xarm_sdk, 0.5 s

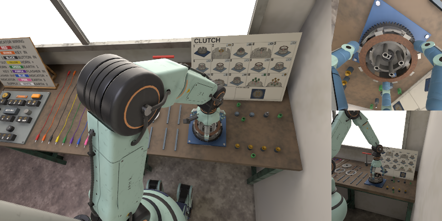R 341 -215 77, 0 0 -100, 100 -1 0, 108, tips 0 -63 147, 54 29 147, -54 30 147. Base. Camera 21 -212 810, 45 23 -87, 15 -97 -18
arm.set_servo_cartesian([341.4, -214.6, 77.2, 179.9, -0.2, 89.6])
arm.set_gripper_position(647)
arm.move_thumb(0.0, -62.6, 146.8)
arm.move_index(54.2, 29.3, 147.0)
arm.move_middle(-54.2, 30.1, 146.9)
base.move(0.0, 0.0, 0.0)

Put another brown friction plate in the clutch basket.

arm.set_servo_cartesian([341.4, -214.6, 77.1, 179.9, -0.2, 89.6])
arm.set_gripper_position(713)
arm.move_thumb(0.0, -68.3, 146.6)
arm.move_index(58.7, 33.4, 146.9)
arm.move_middle(-59.1, 32.7, 146.6)
base.move(0.0, -0.1, 0.0)
